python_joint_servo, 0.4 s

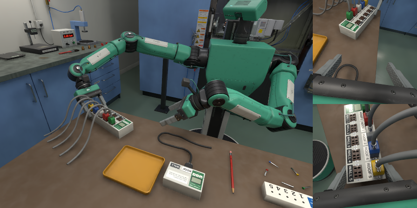R joints -42 107 20 66 -26 74 -95, 562 -642 28, 28 59 -76, 91 -43 0, 78. L joints 67 -11 -54 71 -104 71 -29, 582 -303 86, -7 -78 -62, -100 9 -1, 110. Torso joints 485. Camera 1148 -218 460, -84 -20 -50, -25 97 3
right.servo_j([-0.735, 1.866, 0.342, 1.148, -0.453, 1.284, -1.666])
right.gripper.move(0.078)
left.servo_j([1.172, -0.188, -0.935, 1.237, -1.814, 1.236, -0.510])
left.gripper.move(0.110)
torso.move(0.485)

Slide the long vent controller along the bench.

right.servo_j([-0.735, 1.894, 0.355, 1.248, -0.466, 1.298, -1.712])
right.gripper.move(0.068)
left.servo_j([1.171, -0.187, -0.935, 1.238, -1.814, 1.235, -0.510])
